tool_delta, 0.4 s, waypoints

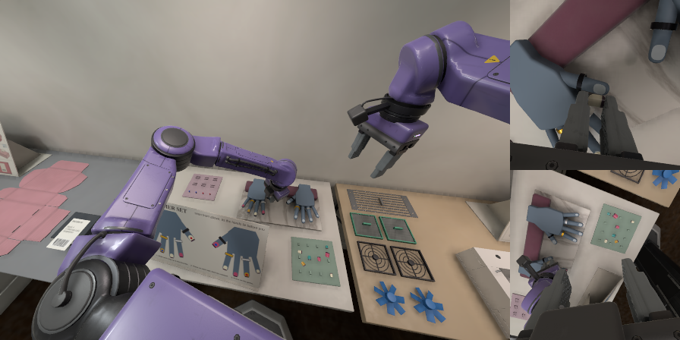R 266 283 293, 0 100 -1, 37 -1 -93, 60. L 70 616 421, -13 97 20, 53 23 -81, 17. Base. Camera 706, 0 73 69, 100 0 0

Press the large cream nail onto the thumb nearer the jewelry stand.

R500500500 L504502510500500501494 B500500500
